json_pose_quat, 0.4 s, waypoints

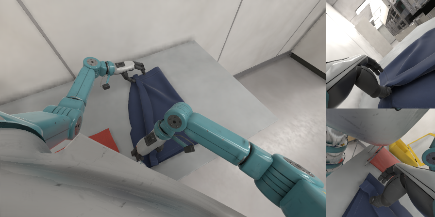R 226 136 48, 0 0 -100, -72 70 0, 54, tips 15 12 124, 21 81 126, 4 81 126. L 547 373 51, 37 -30 -88, -70 54 -48, 50, tips 15 -14 124, 21 -79 125, 4 -80 125. Base. Head 25 58. Camera 113 29 603, 48 22 -85, 42 -91 0
{"right": {"position": [0.226, 0.136, 0.048], "rotation": [0.000, 0.389, -0.921, -0.002], "gripper": 0.054, "thumb": [0.015, 0.012, 0.124], "index": [0.021, 0.081, 0.126], "middle": [0.004, 0.081, 0.126]}, "left": {"position": [0.547, 0.373, 0.051], "rotation": [0.104, -0.426, 0.871, -0.222], "gripper": 0.050, "thumb": [0.015, -0.014, 0.124], "index": [0.021, -0.079, 0.125], "middle": [0.004, -0.080, 0.125]}, "base": [0.000, 0.000, 0.000], "head": [0.436, 1.012]}

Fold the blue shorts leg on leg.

{"right": {"position": [0.245, 0.146, 0.059], "rotation": [0.009, 0.389, -0.921, -0.025], "gripper": 0.064, "thumb": [0.015, 0.008, 0.124], "index": [0.021, 0.085, 0.126], "middle": [0.004, 0.086, 0.126]}, "left": {"position": [0.522, 0.366, 0.068], "rotation": [0.075, -0.432, 0.886, -0.154], "gripper": 0.061, "thumb": [0.015, -0.010, 0.124], "index": [0.021, -0.083, 0.125], "middle": [0.004, -0.084, 0.125]}, "head": [0.437, 1.012]}
